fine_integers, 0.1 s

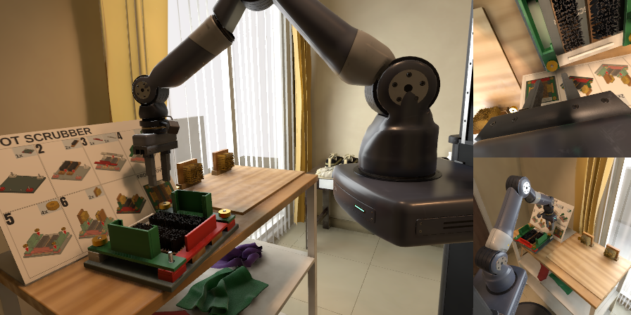R 589 -155 119, 2 1 -100, 52 85 2, 39. Base. Camera 417 587 314, -4 -98 -20, -100 5 -6
58938,-15541,11896,8431,30123,224,3937,0,0,0

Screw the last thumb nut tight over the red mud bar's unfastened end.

57749,-17588,12113,5912,30740,238,3937,2,11,0
